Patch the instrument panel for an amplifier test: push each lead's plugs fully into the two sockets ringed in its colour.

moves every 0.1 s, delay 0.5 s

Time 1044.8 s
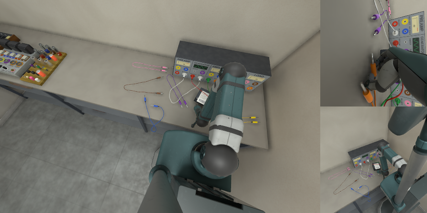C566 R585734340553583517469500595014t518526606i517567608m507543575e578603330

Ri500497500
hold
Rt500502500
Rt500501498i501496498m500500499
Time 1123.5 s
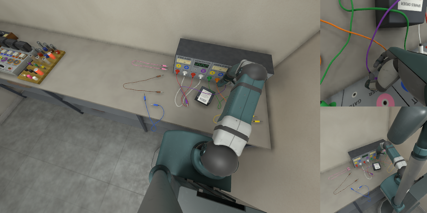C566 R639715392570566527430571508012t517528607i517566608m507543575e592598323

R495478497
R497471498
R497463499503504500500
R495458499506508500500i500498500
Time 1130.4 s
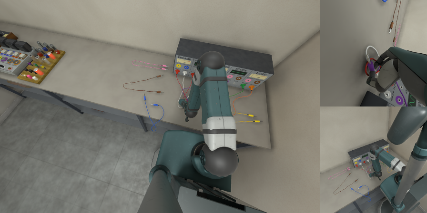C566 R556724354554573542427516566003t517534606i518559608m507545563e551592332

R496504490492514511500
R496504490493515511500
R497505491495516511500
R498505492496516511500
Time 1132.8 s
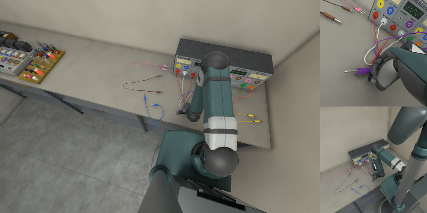C566 R549728341478597506534501594000t518541603i519553606m507544565e555592332

Rt500486501i498513499m500501501
R500501500t500479502i498520498
R500499500t500475503i498520498
R500496501t500485501i498516499
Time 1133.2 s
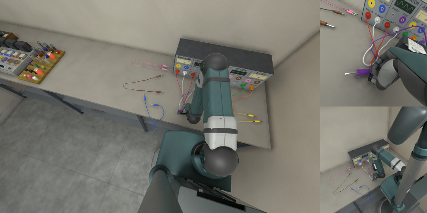C566 R549728341473595512541500591000t517542605i519553608m506543573e556595333

R498493501501499500500t500499499i499507500
R495489500501498500500t500505499i500497501
R493487500500497500500i501493502
R492487500500497500500t500503500
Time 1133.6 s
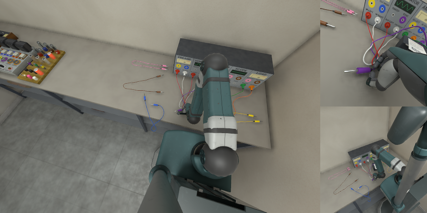C566 R549728340473595512541500591011t517528606i518566606m506544574e556595332

R493490501500498500500
R496495500
Ri500499500
R500500500
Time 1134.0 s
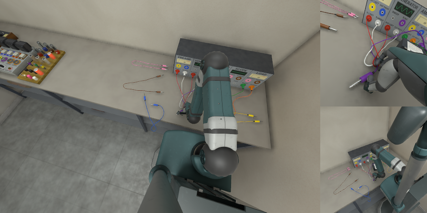C566 R547724340473595512539500592020t517524606i517572607m506544574e554590331

hold
R501500498500498498500
R502501493499495496500
R503501490499492493500
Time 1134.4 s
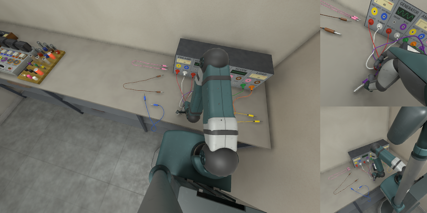C566 R545721341472595511537500593016t517525607i517569608m506544574e552587330

R502501492498490491500
R500500496498488491500
R499500497498487491500
R500500497498487490500
R500500497499487491500
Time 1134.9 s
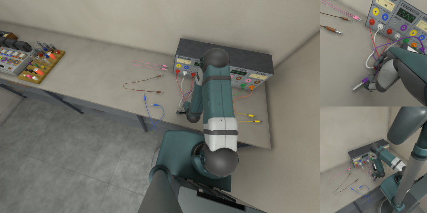C566 R545721339475596510534499594016t517525606i517569608m506544574e552587330

R500500497499487491500
R500501497498487491500
R500501498498490493500
R500500499499495496500
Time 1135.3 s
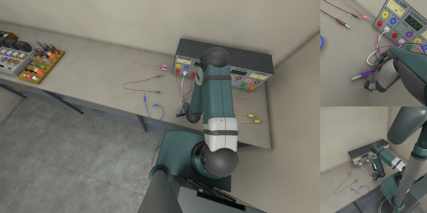C566 R546722336488599504516498599016t517525606i517569608m506544574e552585330

hold
R499500500500500500500
R499500500
R498503501
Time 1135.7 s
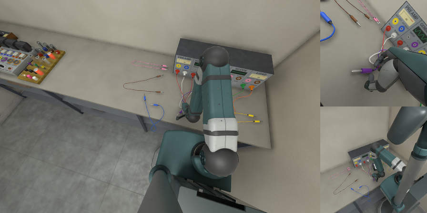C566 R547722335500600501499499600016t517525606i517569608m506544574e551585329

R495508503500501502500
R494512504
R496513503
R499512501
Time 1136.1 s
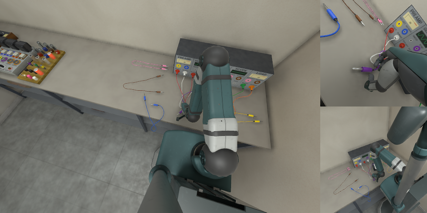C566 R547722335503600500494500600016t517525606i517569608m506544574e550584329

R500509500
R500506499
hold
hold
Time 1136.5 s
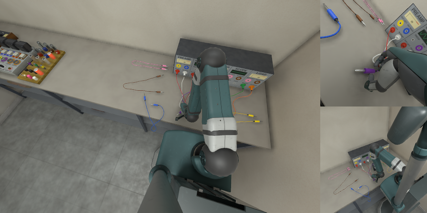C566 R545725336501600500495500600016t517525606i517569608m506544574e549587330

Rt500504500i500495500
hold
Rt500504500
Rt501503500i501495500
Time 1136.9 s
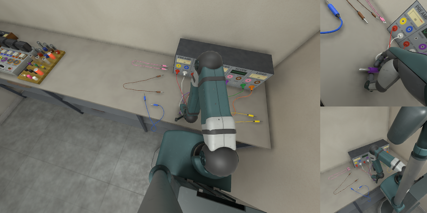C566 R545729336501600500495500600016t517525606i517568608m506544574e549592332

hold
Rt500502500i500499500
Rt500501499i500497499
Rt500506497i501493497m500500497
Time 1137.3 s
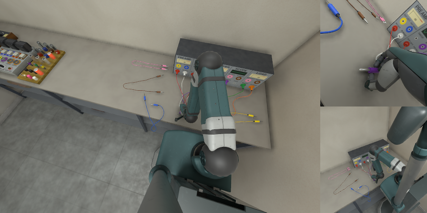C566 R545729336501600500495500600012t517528607i517565608m506544574e549592332

Rt501509495i502489495
Rt501509496m500500497
R500500500500501501500t501508497i501492496m500500497
R500500500500506504500t501507498i501493497m500500497
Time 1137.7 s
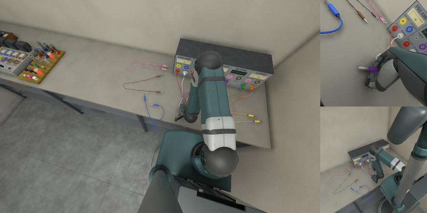C566 R545729336501600500495500600008t518530607i518562608m506544574e549592332

R501499500500511508500t501505499i501494498m500500497
R501499500501514510500t500504499i501495499m500500497
R501500499501515511500t500503499i501495499m500500497
R500501499502515511500t500502499i501496499m500500497
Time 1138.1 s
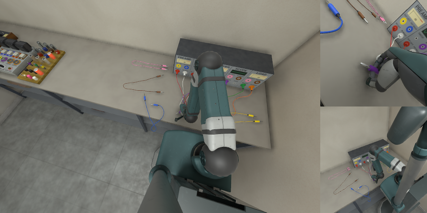C566 R545729336501600500495500600003t518533605i519559607m506544571e549592332

R500500499502515511500m500501498
R501500499503515511500t500501500i500496499m500501500
R501500499503514510500i500497499m500500502
R501500499502509507500m500499504
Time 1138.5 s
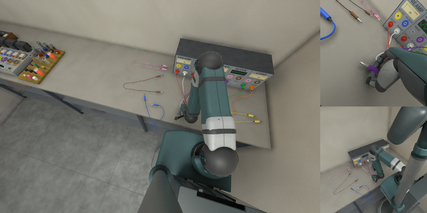C566 R545729336492600501508500600003t518533606i518559608m506544567e550592332

R500500500m500499504
Rm500500503
Rt500501500m500500503
Rt500502499
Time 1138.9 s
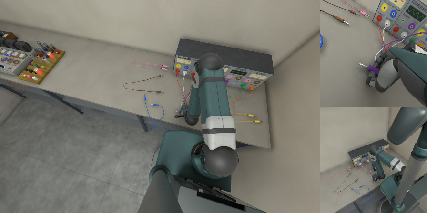C566 R544729336476597508530500595004t518533606i519560609m506544565e551595333

Rt501507497i502492496m500500501
R500501500t502513493i503487492m500501498
Rt502518490i503483489m500500497
Rm500500497
